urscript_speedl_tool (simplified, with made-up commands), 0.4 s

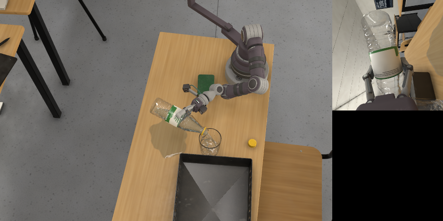R -49 1404 773, -75 -7 -66, -16 98 8, 61. Camera 1546, -6 86 50, 100 6 0

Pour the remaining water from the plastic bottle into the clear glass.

speedl(in_tool([-0.003, -0.020, -0.003, 0.07, 0.00, -0.16]), a=5)
rq_move(92)
